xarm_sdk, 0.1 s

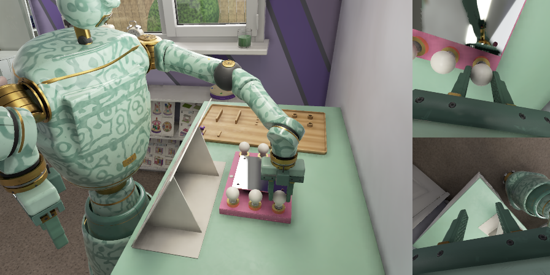R 395 -373 281, 0 0 -100, -99 17 0, 53. L 639 113 79, 0 -2 -100, 92 40 -1, 37. Base. Camera 855 -509 700, -50 68 -54, 83 56 -7
right.set_servo_cartesian([395.1, -373.0, 281.1, 180.0, 0.1, -99.9])
right.set_gripper_position(411)
left.set_servo_cartesian([638.9, 113.2, 78.9, -179.5, 1.0, 113.8])
left.set_gripper_position(287)
base.move(0.0, 0.0, 0.0)

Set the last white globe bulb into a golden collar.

right.set_servo_cartesian([395.3, -372.9, 281.3, 180.0, 0.1, -99.9])
left.set_servo_cartesian([639.9, 114.0, 77.3, -180.4, 1.1, 85.8])
left.set_gripper_position(5)
